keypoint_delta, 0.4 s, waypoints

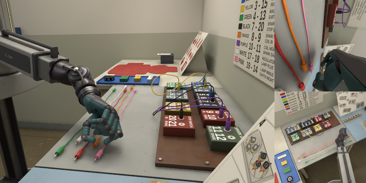R -104 278 449, -18 55 -82, 98 0 -22, 7, tips 18 30 104, 18 66 105, 7 37 86, -9 32 78, -18 32 70. Base. Camera 314, -1 30 95, 100 2 0

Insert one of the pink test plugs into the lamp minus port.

R493532503515505499507505503t500500500i500500500m500500500r500500499l501500501 B500500500
